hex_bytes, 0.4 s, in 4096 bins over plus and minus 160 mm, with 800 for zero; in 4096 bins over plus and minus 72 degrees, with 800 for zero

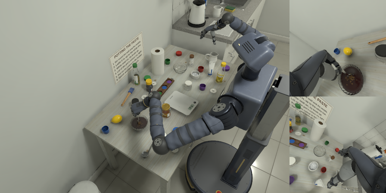R 410 849 1327, 0 100 0, -66 0 75, 96, tips 15 -12 123, 21 106 124, 4 106 125, -13 107 122, -28 104 102. L -132 1066 834, -12 99 4, 99 12 4, 0, tips 16 -40 123, 17 -50 125, 7 -45 63, -10 -43 56, -22 -42 51. Base. Camera 1957, -5 73 68, 100 7 0

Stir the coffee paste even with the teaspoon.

8008008008008008000008008008008008008008008008008008008008008008007CE8B07ED7647D57F7FFF800800800800800800800800800800800800800800800800800800
